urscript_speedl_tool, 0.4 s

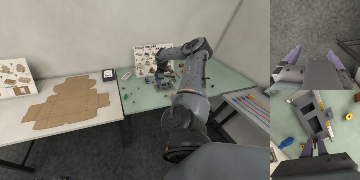R 213 597 715, 0 100 0, -2 0 -100, 20. L -321 672 1, 0 100 0, 10 0 99, 94. Base. Head -84 44. Camera 1447, 0 69 72, 100 0 0

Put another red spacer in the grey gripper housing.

speedl(in_tool([-0.013, 0.003, -0.137, 0.00, 0.00, 0.00]), a=5) # right
rq_move(200) # right
speedl(in_tool([0.000, 0.000, 0.000, 0.00, 0.00, 0.00]), a=5) # left
rq_move(0) # left
set_base([0.000, 0.000, 0.000])
set_head([0.00, 0.00])
